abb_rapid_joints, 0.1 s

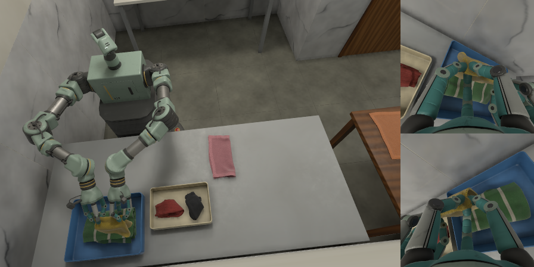R joints 106 18 -106 77 -137 65 24, 753 -71 1006, 77 7 -63, -52 -50 -69, 4, tips 0 -13 146, 6 3 147, -9 5 144. L joints 108 11 -111 73 -134 63 28, 753 30 1004, 77 -6 -63, 52 -50 69, 6, tips 0 12 146, 6 -4 147, -12 -6 143. Torso joints 264. Base. Camera 946 406 2029, -48 0 -88, 9 99 -5
T_ROB_R: MoveAbsJ [106.3,17.9,-105.8,76.8,-137.0,65.3,23.8], vmax, fine, tool0;
T_ROB_R: g_MoveTo 3.8;
T_ROB_R: Set_thumb [0.0,-13.1,146.2];
T_ROB_R: Set_index [5.6,2.8,147.4];
T_ROB_R: Set_middle [-9.3,4.7,144.0];
T_ROB_L: MoveAbsJ [108.3,11.2,-110.5,72.8,-133.6,63.5,27.8], vmax, fine, tool0;
T_ROB_L: g_MoveTo 5.6;
T_ROB_L: Set_thumb [0.0,11.7,145.6];
T_ROB_L: Set_index [5.7,-4.0,147.0];
T_ROB_L: Set_middle [-12.2,-6.2,143.4];
Set_torso [263.6];
Set_base [0.0,0.0,0.0];

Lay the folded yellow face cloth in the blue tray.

T_ROB_R: MoveAbsJ [102.5,16.1,-105.1,69.5,-139.7,59.6,23.6], vmax, fine, tool0;
T_ROB_R: g_MoveTo 15.5;
T_ROB_R: Set_thumb [0.0,7.4,134.5];
T_ROB_R: Set_index [-22.0,-13.1,123.8];
T_ROB_R: Set_middle [13.0,-7.7,127.7];
T_ROB_L: MoveAbsJ [104.2,8.0,-110.4,64.3,-137.0,58.5,28.3], vmax, fine, tool0;
T_ROB_L: g_MoveTo 11.8;
T_ROB_L: Set_thumb [0.0,-7.7,134.2];
T_ROB_L: Set_index [-20.8,11.8,124.3];
T_ROB_L: Set_middle [8.7,4.8,130.0];
